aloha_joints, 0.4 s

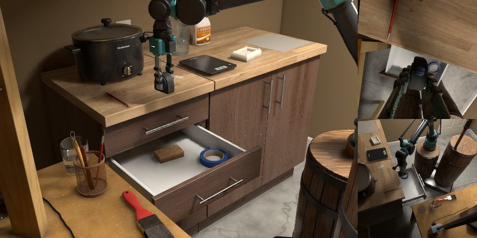R joints -85 34 104 0 90 33, 272 692 958, 0 0 -100, 78 -62 0, 31. Camera -970 494 1441, 89 11 -45, 11 -99 -2
[-1.486, 0.592, 1.812, 0.002, 1.568, 0.584, 0.27]

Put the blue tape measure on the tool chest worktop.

[-1.356, 0.628, 1.786, -0.006, 1.567, 0.528, 0.00]
